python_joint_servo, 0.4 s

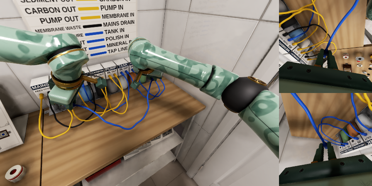R joints 96 13 -74 81 88 -131 131, 667 -107 198, 56 -31 -77, 48 88 -2, 13. L joints 141 29 -124 111 -114 100 -56, 515 203 203, 24 35 -91, -97 17 -19, 13. Torso joints 226. Base. Head -5 39. Camera 201 -7 491, 77 -6 -63, -8 -100 0
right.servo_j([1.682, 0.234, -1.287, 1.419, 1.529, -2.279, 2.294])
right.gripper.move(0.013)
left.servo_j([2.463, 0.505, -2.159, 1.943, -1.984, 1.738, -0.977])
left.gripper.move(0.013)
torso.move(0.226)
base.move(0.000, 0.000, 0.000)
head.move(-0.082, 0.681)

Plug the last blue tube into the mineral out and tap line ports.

right.servo_j([1.683, 0.233, -1.287, 1.419, 1.530, -2.280, 2.296])
right.gripper.move(0.000)
left.servo_j([2.463, 0.506, -2.159, 1.944, -1.984, 1.738, -0.976])
left.gripper.move(0.000)
base.move(0.033, -0.008, 0.000)
head.move(-0.084, 0.684)
